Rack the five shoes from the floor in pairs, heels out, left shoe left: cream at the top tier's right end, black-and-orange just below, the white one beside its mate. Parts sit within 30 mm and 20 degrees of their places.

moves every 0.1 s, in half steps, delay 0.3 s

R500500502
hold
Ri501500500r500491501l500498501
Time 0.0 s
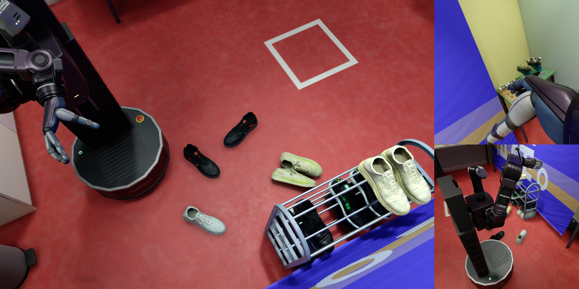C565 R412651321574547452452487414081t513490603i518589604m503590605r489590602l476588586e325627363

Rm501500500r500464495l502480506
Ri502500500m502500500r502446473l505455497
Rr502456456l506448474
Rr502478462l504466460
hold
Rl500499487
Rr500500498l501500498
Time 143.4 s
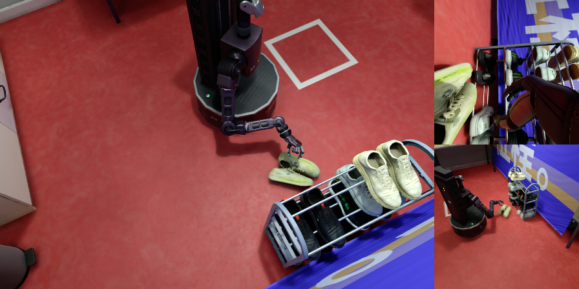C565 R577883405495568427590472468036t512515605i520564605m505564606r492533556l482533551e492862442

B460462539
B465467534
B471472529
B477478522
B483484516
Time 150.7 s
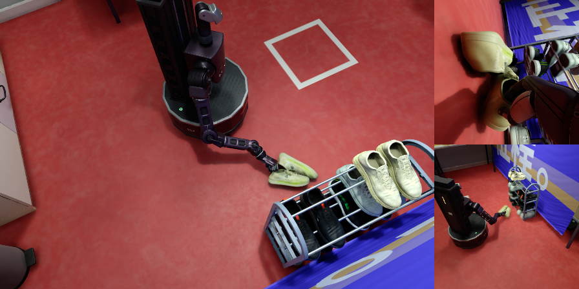C565 R552921395513577438594470483001t513530603i518545604m505542604r491536547l482535543e465864432

R492474475541496484500t500528485m498482488
R492468475541496484500
R492460477539496484500m498480486
R492440475539496484500
R494410476537496485500
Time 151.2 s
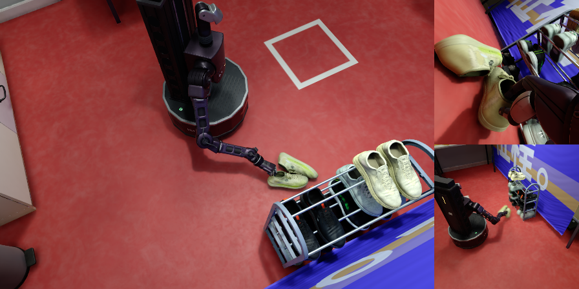C565 R551917390524590464591466476001t511531602i518545604m505544605r491536547l482535543e460857422

R495386484535498485500
R496376498531500487500t504527486i499486493m498479485
R498380520525500490500
R504386544517500492500e475430470
R510394563512502495500i501484492e482450482
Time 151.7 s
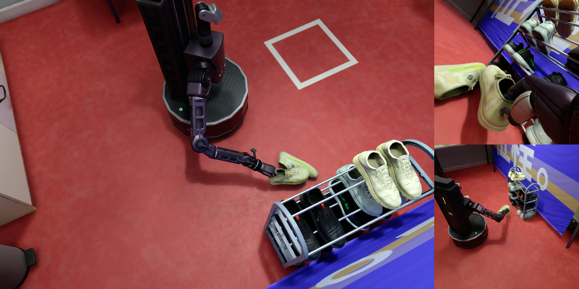C565 R549899387534594492588465467001t510531602i518545604m505544605r491536547l482535543e455840408

R513400575508504497500e489462487
R511402581e495472490
R511404581504502498500i499487494m498481486e505480493
R511404581504502498500e512486495
R513402581506504497500i497490496m498480485e522494496
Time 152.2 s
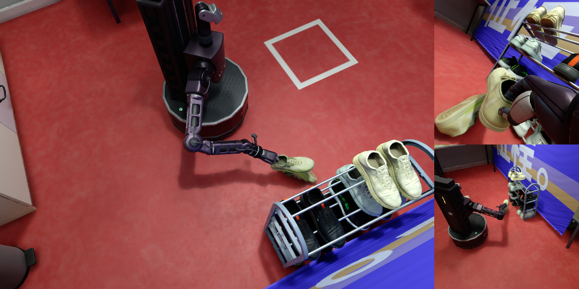C565 R551874399538593503586467461001t512530603i519545604m505542605r491536547l482535543e450824400

R513402583506504497500i496493497e532502497
R513404581506504497500e546508500
R513404581504504498500i498489494e558512501
R511404583504504498500i497486493e573512504
R511412577504502498500e579498503
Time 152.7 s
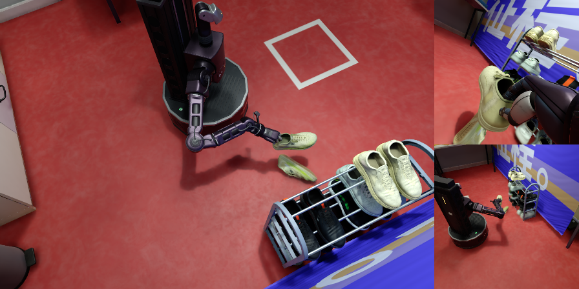C565 R553852418538592505584468457001t511530602i519545605m505543605r491536547l482535543e453821399

R510426563504502498500t503528486i497488494e572472500
R509436555504502498500i500486493e559432489
R509440551e551394485
R506440550502502498500i500485492e547368492
R506436550504502498500i502483491
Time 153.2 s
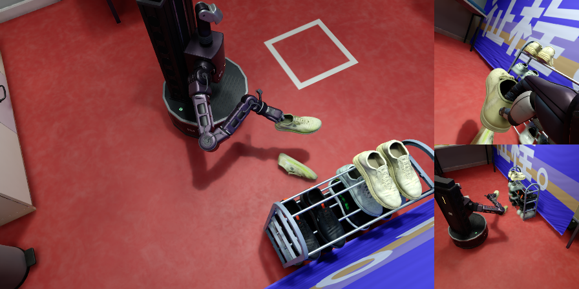C565 R556832436539592508583469453001t511530603i516545604m505542605r491536547l482535543e470821399

R507434552504502498500i501484492m499483487
R510424561504502500500t500529485i498489495e545354526
R510412569502504500500e546334546
R511400577502506498500i499487494m498481486e543340558
R509400581504504498500i497489494e532360569
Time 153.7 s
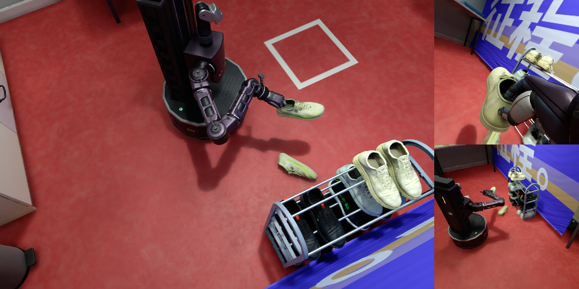C565 R558818448539591510582470451001t512530603i518544604m505542604r491536547l482535543e482796398

R511404579504504498500i496491496e519370575
R509412574504502498500i496495497m498480484e503380580
R507428560504502498500t504528486i497491496m498479484e492402571
R506446544i497488494e489430555
R504468526502502496500i497486494m498481486e491462533
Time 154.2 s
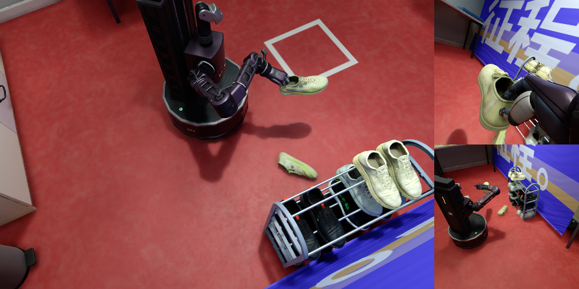C565 R560797466539591512580472447001t510530603i520544604m505543605r491536547l482535543e490761412

hold
hold
Ri496489495
R498498502i496491495m498480485
R491496495e486494497
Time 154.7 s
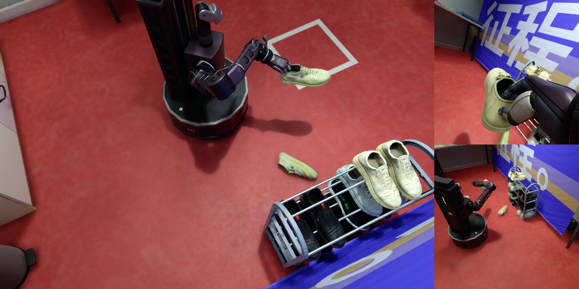C565 R561788473541590513579472446001t512530603i521544605m505542604r491536547l482535543e489746423

R476494478498498500500t503528486i496488494e459490488
R456492454496496504500e433502466
R436490433497492506500e411524444
R425490422497492506500i499485492e400544433
R423490421497492506500e398558435
